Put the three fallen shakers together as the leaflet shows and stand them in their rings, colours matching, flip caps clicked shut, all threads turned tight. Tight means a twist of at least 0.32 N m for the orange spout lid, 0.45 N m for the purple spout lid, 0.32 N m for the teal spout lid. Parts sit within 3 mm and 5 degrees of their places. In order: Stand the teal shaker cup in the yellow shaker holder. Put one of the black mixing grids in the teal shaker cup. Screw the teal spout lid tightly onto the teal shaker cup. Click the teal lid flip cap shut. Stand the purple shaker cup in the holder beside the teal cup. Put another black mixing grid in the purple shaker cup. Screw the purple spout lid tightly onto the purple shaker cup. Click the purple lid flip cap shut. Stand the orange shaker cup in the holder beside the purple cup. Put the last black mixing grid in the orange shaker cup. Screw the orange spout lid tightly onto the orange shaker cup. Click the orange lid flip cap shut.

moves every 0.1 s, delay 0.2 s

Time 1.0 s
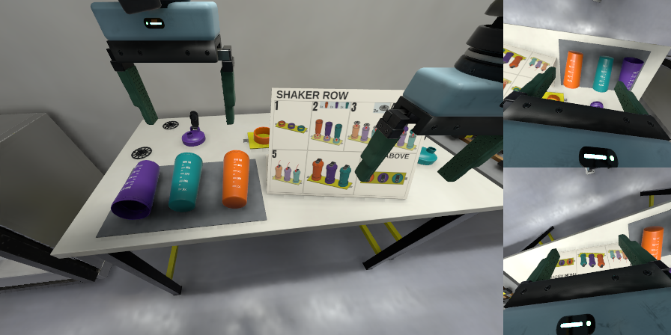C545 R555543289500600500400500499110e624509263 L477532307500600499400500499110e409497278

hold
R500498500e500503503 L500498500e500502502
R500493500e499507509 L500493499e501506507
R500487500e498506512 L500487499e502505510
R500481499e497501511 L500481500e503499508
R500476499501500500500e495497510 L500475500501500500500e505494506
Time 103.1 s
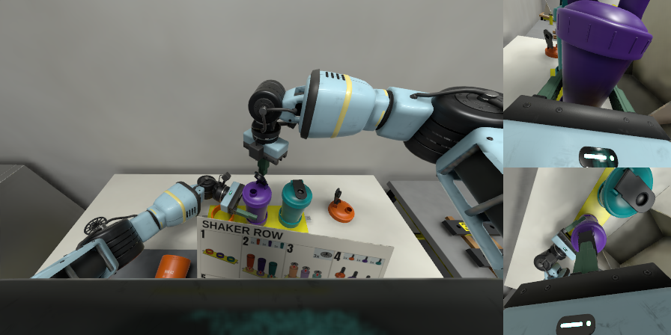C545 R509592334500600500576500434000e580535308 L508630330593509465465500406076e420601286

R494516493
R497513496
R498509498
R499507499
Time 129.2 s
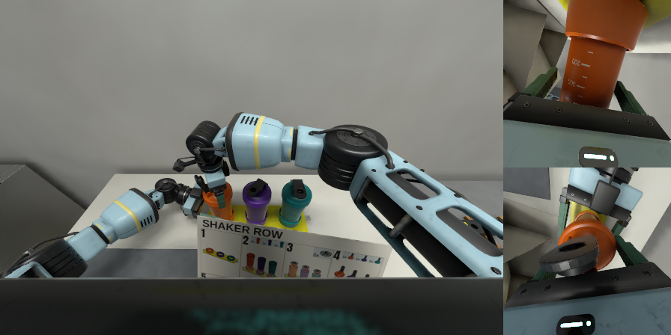C545 R473613333500600500471500596095e546551309 L478628330597517483518500598104e394599273

R501509500499556500500
R501509500499556500500
R501509500499556500500
R501509500499555500500
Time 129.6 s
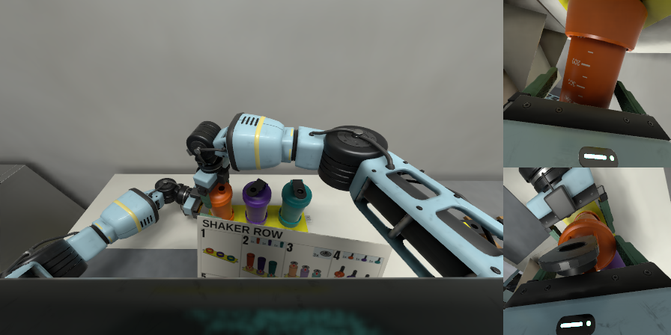C545 R473614333500600500550500587095e546551309 L478628330597517483518500598104e394599273

R500509500499556500500
R500509500499556500500
R500509500499556500500
R501509500499555500500
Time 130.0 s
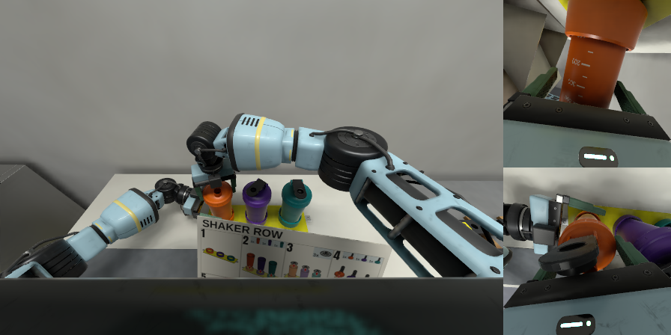C545 R473614333499600500597500522095e546552309 L478628330597517483518500598104e394599273

R500509500499556500500
R500509500499556501500
R500509500499554501500
R500509500499548501500
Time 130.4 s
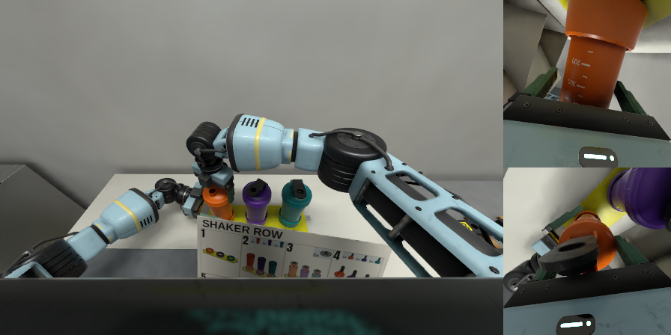C545 R473614333500600501583501444095e546552309 L478628330597517483518500598104e394599273

R500508500499539500500
R500505500499524500500
R500502500499511501500
R500498500499501501500
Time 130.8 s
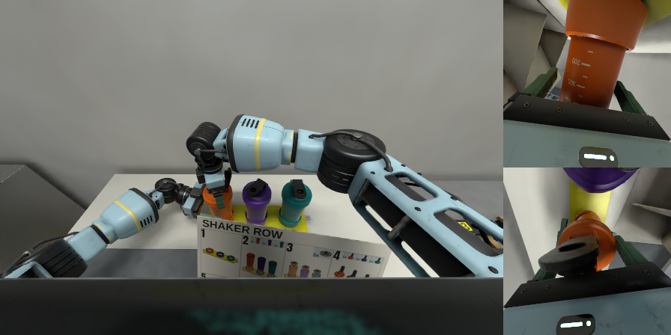C545 R473614333500600501528501404095e546553309 L478628330597517483518500598104e394599273

R500495500500492500500
R500495500500480500500
R500498499500468500500
R500501499500457500500
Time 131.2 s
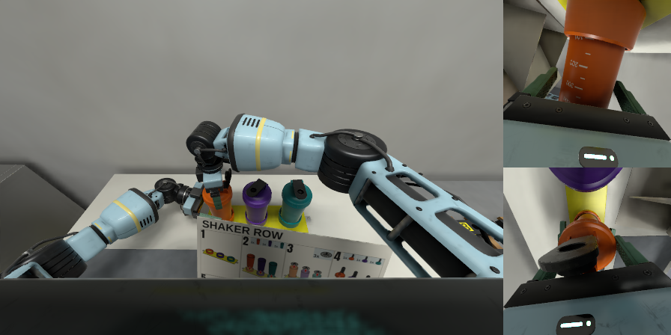C545 R473613332499600500524500403095e546552308 L478628330597517483518500598104e394599272

R501501500500449501500
R500500500500446501500
R500500500500444500500
R500500500501444500500
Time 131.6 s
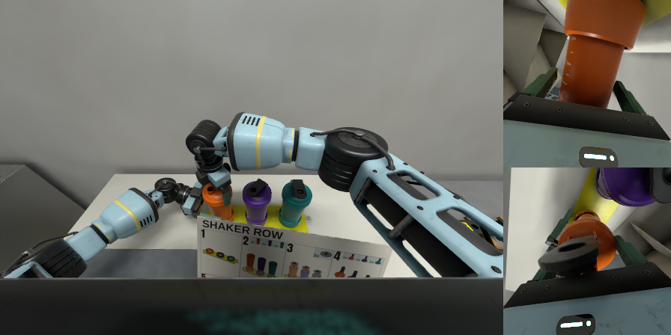C545 R473612332499600500575501434095e547552308 L478628330597517483518499598104e394599272

R500500500501444500500
R501500500500444500500
R500501500500444500500
R500501500500445501500
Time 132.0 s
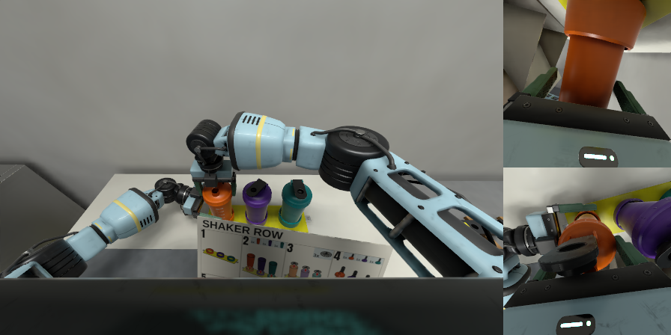C545 R474612332499600500599501511095e547551308 L478628330597517483518499598104e394599272

R500500500500445501500
R501500500500444500500
R500500500500444500500
R500500500500444500500
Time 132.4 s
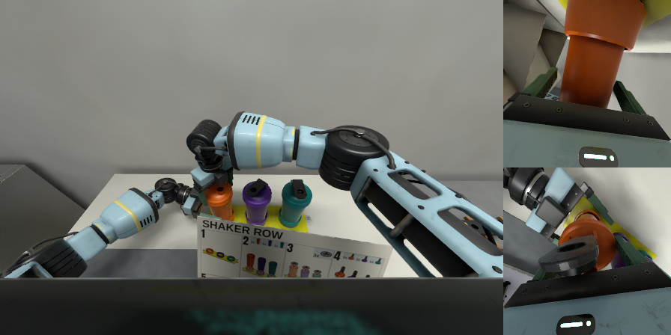C545 R474612332499600499559501581095e546551308 L478628330597517483518500598104e394599272

R500500500500445501500
R500500500500453501500
R500501500500462500500
R500505500500474500500
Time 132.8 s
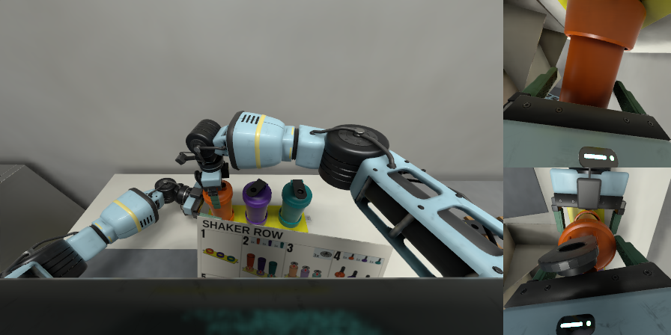C545 R474612332500600499479501598095e546551308 L478628330597517483518500598104e394599272

R500508500500486500500
R500509500500497500500
R500510500500506500500
R500510501500519500500
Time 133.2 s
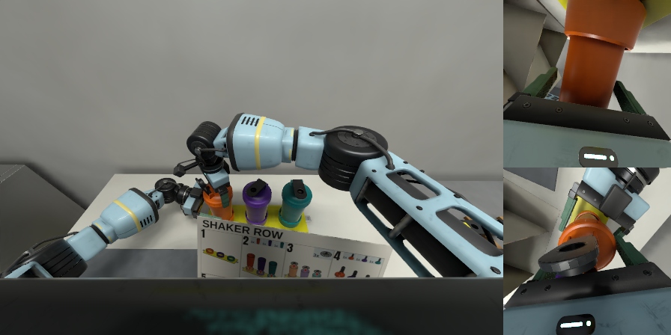C545 R474614332500600499442500581095e546551308 L478628330597517483518500598104e394599273

R501510501499532500500
R501510501500545500500
R501511500500554500500
R501511500499557500500
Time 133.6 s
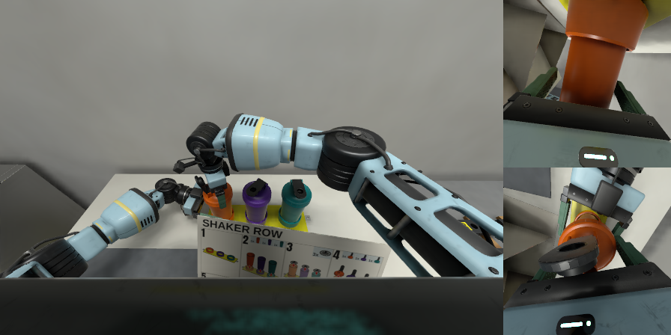C545 R473614333500600500464501593095e545552309 L478629331597517482518500598104e394599273

R500511499499557500500
R500511499499558500500
R500511499499557500500
R501511499499551500500
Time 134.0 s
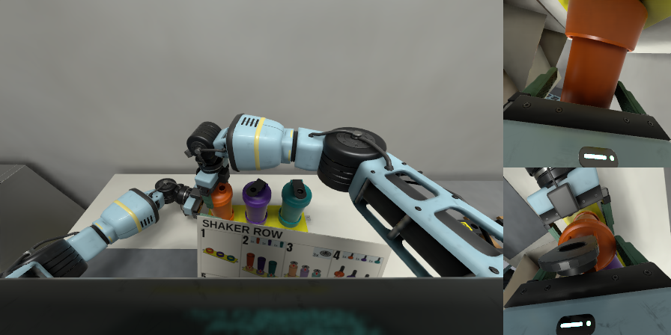C545 R473614333500600500542500591095e546552309 L478629330597517482518500598104e394599273

R501511499499541500500
R501511499499524500500
hold
hold
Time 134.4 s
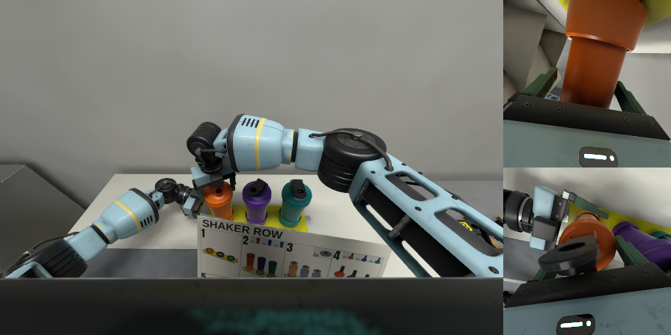C545 R473614333500600500591500541095e546552309 L478628330597517483518500598104e394599273

hold
R500508499 L500500501500500500460
R500506499 L500500501500500500460
R500505499 L499500501500500500460
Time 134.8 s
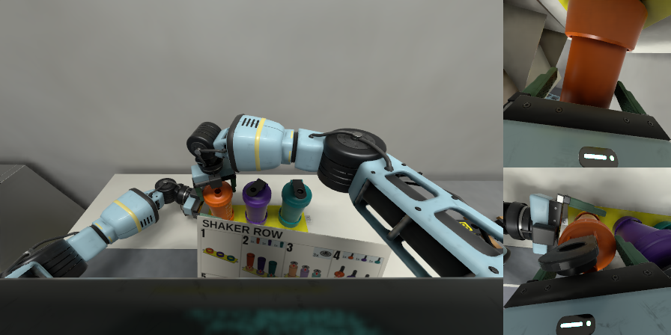C545 R473614333500600501594500535095e546552309 L478628330597517483518500598104e394599273

R501505499499502500500 L499500501500500500472
R501505500499508500500
R501505500499515500500
R501505500499518500500
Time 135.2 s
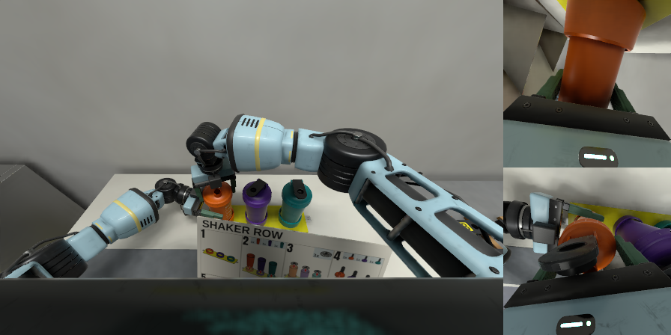C545 R473614332500600500594500533095e546552308 L478628330597517482518500598078e394599273

R501505500499518500500
R501505500499518500500
R501505500499516500500
R501505500499511500500
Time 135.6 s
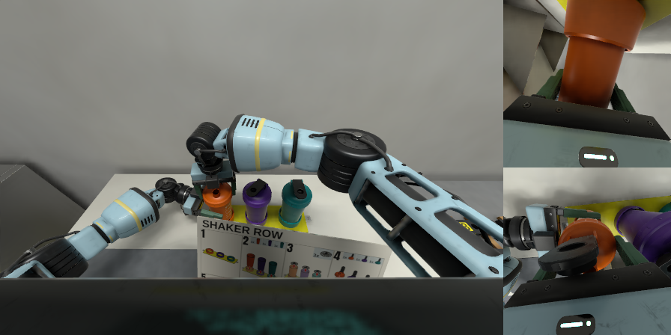C545 R473614332500600500599500511095e546553308 L478628330597517481519500598078e394599273

hold
hold
R500500500500500500500
hold
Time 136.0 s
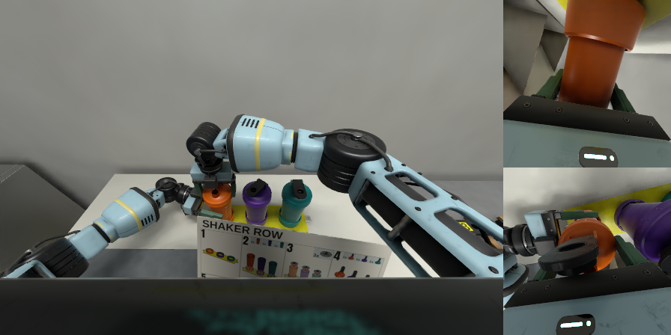C545 R473614332500600500600500502095e546553308 L478629330597517481519500598078e395599273

hold
L500500500
R500501500500501500515
hold
R500501500
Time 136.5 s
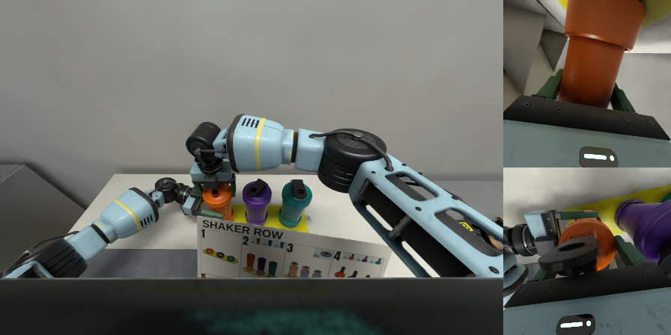C545 R473614332499600500600501503095e546552308 L478628330597517482518500598078e394599273

hold
R500500500
R500490500499501500500
R500478500
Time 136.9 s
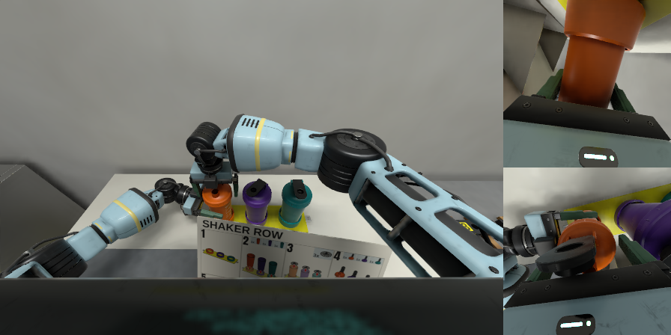C545 R473614332499600500600501502110e546553308 L478628330597517483518500598078e394599272

R500472500500500500500
R501473500
R501482499
R500493500
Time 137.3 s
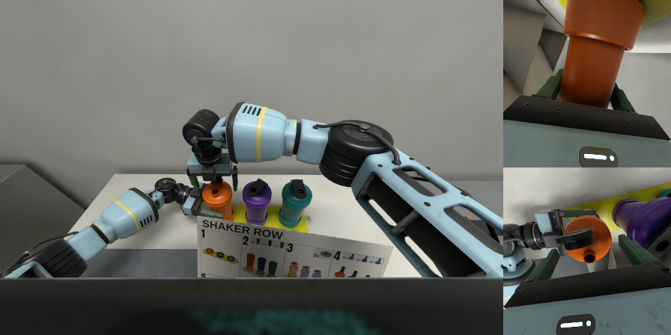C545 R473605332499600500600501502110e546548309 L478628331597517483518500598078e394599273

hold
hold
R500482500500500499460
R499464501500499500460
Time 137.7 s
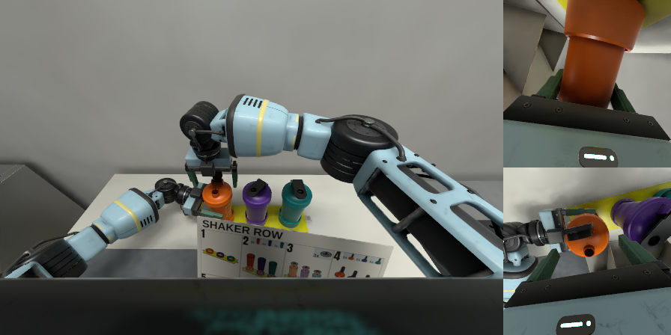C545 R473601332499600500600501502110e547546309 L478628330597517482518500598078e394599272

R496457504500499507460
R495464510499500514460
R497476526499500517460
R498489540499500517460
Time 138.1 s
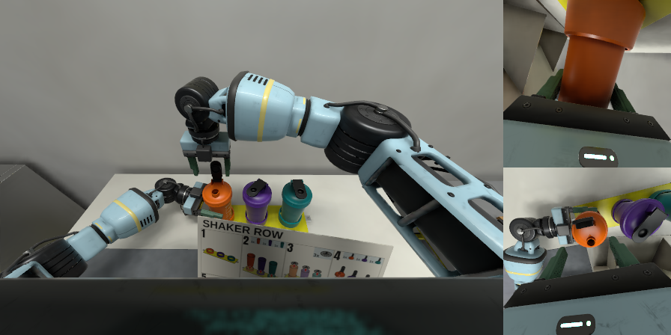C545 R472587334493600500600507502071e547540309 L478628331597517483518500598078e394599273

R499503542500500511460
R499511536500500505464
R498517523
R499520510
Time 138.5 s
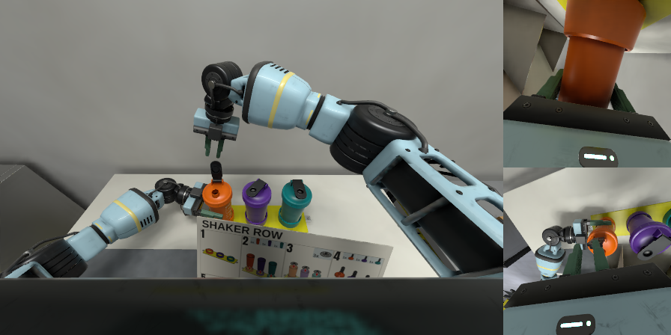C545 R471584349474596499596526502014e551541309 L478628330597517482518500598078e394599272

R500517498
R501511491501501500500
R500506484
R500503479
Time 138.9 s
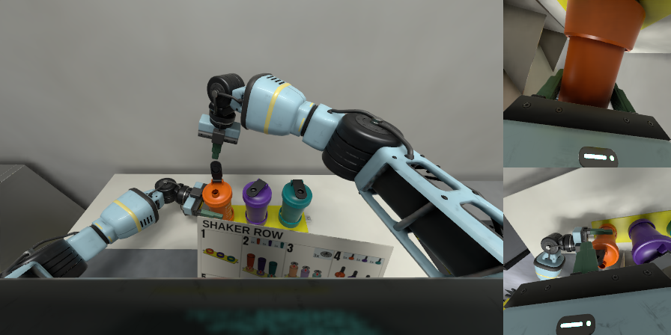C545 R471591352473596499596527502000e548545309 L478628330597517482518500598078e394599272

R500500471
R501500465
R501505465
R501511469
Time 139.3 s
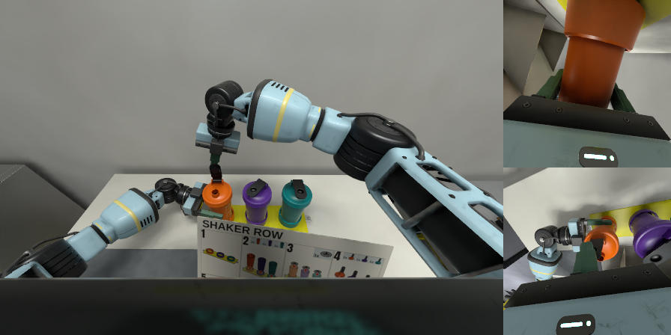C545 R471592342473596500596527502000e555547310 L478628330597517482518500598078e394599272

R500516476
R500518483
R500517491
R501513495
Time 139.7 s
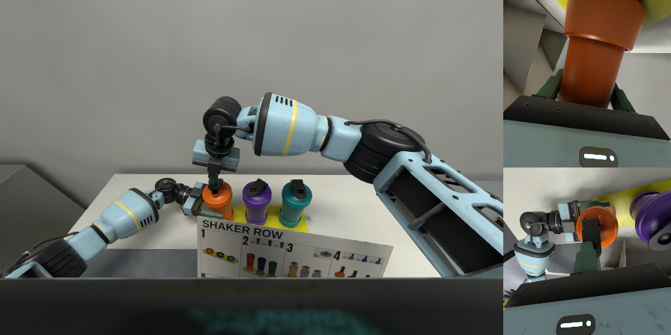C545 R472597330473596500596527502000e560549310 L478628330597517483518500598078e394599272

R500509497
R500509498
hold
hold
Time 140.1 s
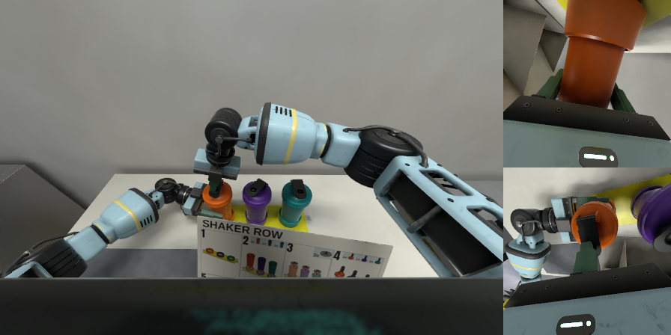C545 R472601328473596500596527502000e561552310 L478629331597517483518499598078e394599273

R501491500499500500540 L500500500499500500528
R503476500499500500540
R514459500500500500540
R527450499500499500540 L500499500
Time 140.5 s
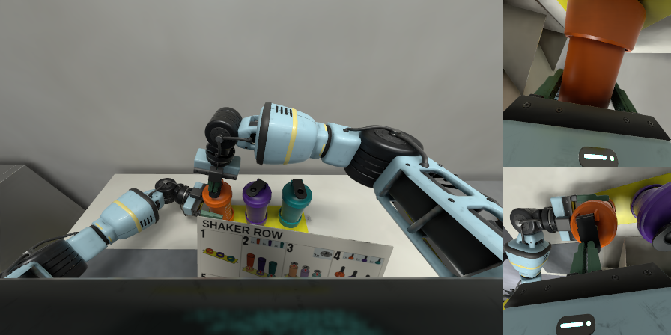C545 R472599327473596499596527501012e561552310 L478629330597517483518500598089e394599272

R539450500500500500540
R544457500500500500540
R537467500500500500540
R526476500499500500529 L498500500
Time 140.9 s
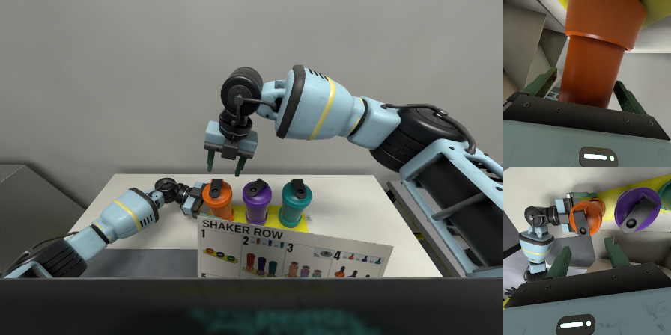C545 R485579327472596500596528502069e571542310 L478628330597517482518500598106e394599273

R513488500499499499500 L488498502
L476496505
L461491508
L451485509
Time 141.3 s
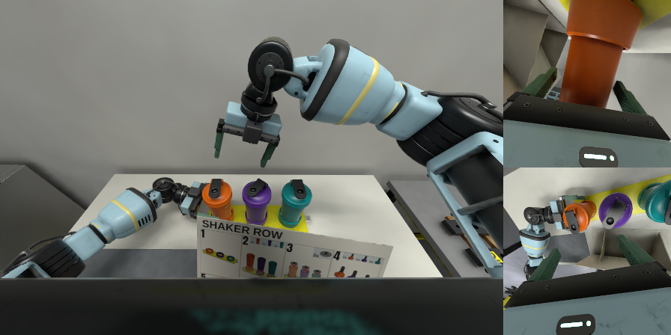C545 R494570327473596499596527502105e580538309 L474628331597517482518500598106e393598272

L451475509
R500500500 L458469508
L468471506
L479479504
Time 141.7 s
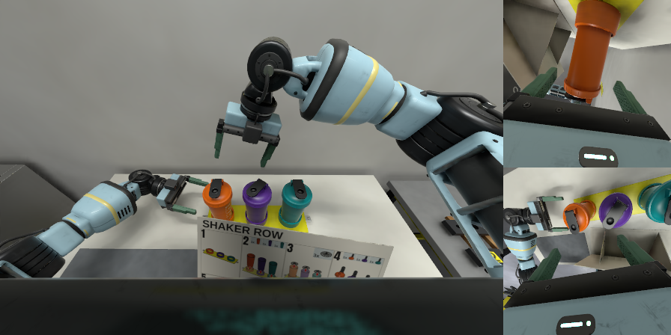C545 R494570327473596499596527502105e580537309 L455620334597517483518500598106e386592271

L490488502500500500500
hold
hold
hold
